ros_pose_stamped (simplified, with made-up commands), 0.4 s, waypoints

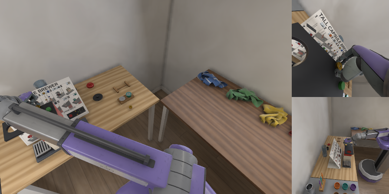R 707 366 304, 8 -33 -94, 100 3 8, 19, tips 14 30 121, 25 64 123, 6 65 123, -8 28 65, -17 31 57. Base. Camera 21 130 894, 55 -36 -75, -55 -84 0
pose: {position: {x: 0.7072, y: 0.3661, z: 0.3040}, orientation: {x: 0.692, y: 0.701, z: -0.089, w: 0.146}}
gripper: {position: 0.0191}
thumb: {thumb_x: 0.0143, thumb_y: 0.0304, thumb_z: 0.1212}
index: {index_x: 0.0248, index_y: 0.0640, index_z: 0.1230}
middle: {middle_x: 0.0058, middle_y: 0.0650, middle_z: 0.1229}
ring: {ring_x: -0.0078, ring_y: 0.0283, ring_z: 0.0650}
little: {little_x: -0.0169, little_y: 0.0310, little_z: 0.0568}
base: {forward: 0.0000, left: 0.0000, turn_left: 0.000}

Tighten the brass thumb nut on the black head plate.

pose: {position: {x: 0.7092, y: 0.3664, z: 0.3039}, orientation: {x: 0.899, y: 0.402, z: -0.139, w: 0.107}}
gripper: {position: 0.0044}
thumb: {thumb_x: 0.0172, thumb_y: 0.0406, thumb_z: 0.1182}
index: {index_x: 0.0230, index_y: 0.0559, index_z: 0.1215}
middle: {middle_x: 0.0056, middle_y: 0.0581, middle_z: 0.1204}
ring: {ring_x: -0.0079, ring_y: 0.0283, ring_z: 0.0630}
little: {little_x: -0.0165, little_y: 0.0310, little_z: 0.0573}
base: {forward: -0.0001, left: 0.0000, turn_left: 0.000}
